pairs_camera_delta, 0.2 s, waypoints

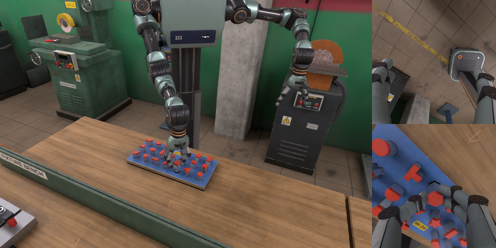R -35 163 985, -3 84 54, -93 17 -32, 15, tips 0 -16 145, 12 15 146, -12 17 147. L 532 -110 1197, -1 85 53, -99 8 -14, 126, tips 0 75 145, 12 -74 147, -12 -74 147. Base. Camera 730, 0 -85 -53

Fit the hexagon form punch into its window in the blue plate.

R: position x=+0 y=+4 z=+3 rotation rx=-0.2 ry=+0.0 rz=+0.4 grip=-15 thumb thumb_x=+0 thumb_y=+9 thumb_z=-3 index index_x=+0 index_y=-6 index_z=-2 middle middle_x=+0 middle_y=-8 middle_z=-3 | L: position x=+0 y=+0 z=+0 rotation rx=-0.1 ry=+0.0 rz=+0.0 | base forward=+0 left=+0 turn_left=+0.0
